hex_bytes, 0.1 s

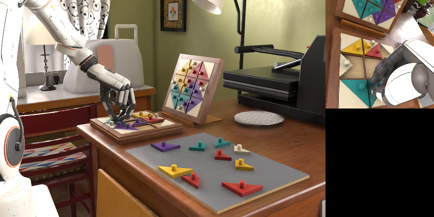R -158 319 1151, 2 100 0, 100 -2 2, 3, tips 21 54 177, 34 75 178, 9 81 178, -14 61 80, -31 60 72. Camera 371, 0 24 97, 100 0 0

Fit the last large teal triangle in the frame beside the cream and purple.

8008007E2800800800F368008008007FF8147FF7FF812802800800800800800800
